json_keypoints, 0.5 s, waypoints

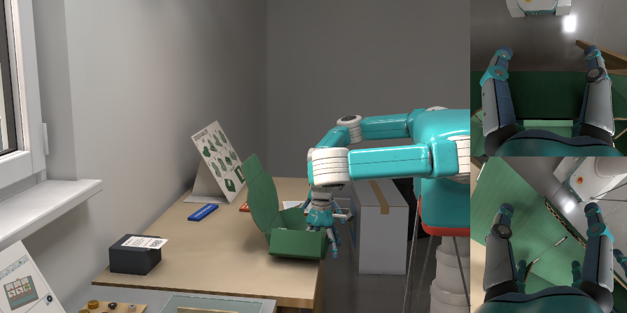R 420 -132 784, -3 0 -100, 5 100 0, 126, tips 0 -71 124, 73 0 123, 0 72 123, -70 0 123. L 408 57 761, 2 0 -100, -68 73 -1, 126, tips 0 73 123, 73 0 123, 0 -73 123, -74 0 123. Base. Camera 280 1746 1410, 22 -95 -21, -98 -22 -1
{"right": {"points": [423.7, -131.6, 904.4, 416.3, -204.5, 784.5, 423.0, -58.5, 784.4], "thumb": [0.0, -71.5, 124.0], "index": [72.7, 0.0, 123.3], "middle": [0.0, 72.4, 123.3], "ring": [-70.3, 0.0, 123.5]}, "left": {"points": [405.7, 57.0, 881.0, 357.9, 110.4, 760.2, 457.7, 3.7, 761.9], "thumb": [0.0, 73.2, 123.5], "index": [72.6, 0.0, 122.5], "middle": [0.0, -73.4, 122.7], "ring": [-73.8, 0.0, 123.1]}, "base": [0.0, 0.0, 0.000]}

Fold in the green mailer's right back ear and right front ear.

{"right": {"points": [430.4, -149.7, 914.9, 440.0, -221.6, 794.5, 411.6, -78.3, 795.4], "thumb": [0.0, -72.5, 123.5], "index": [72.2, 0.0, 123.1], "middle": [0.0, 72.2, 123.5], "ring": [-71.8, 0.0, 123.5]}, "left": {"points": [408.7, 57.5, 875.4, 357.9, 111.4, 756.0, 457.4, 4.7, 754.7], "thumb": [0.0, 72.5, 122.5], "index": [72.1, 0.0, 123.1], "middle": [0.0, -71.4, 123.7], "ring": [-70.0, 0.0, 124.8]}}
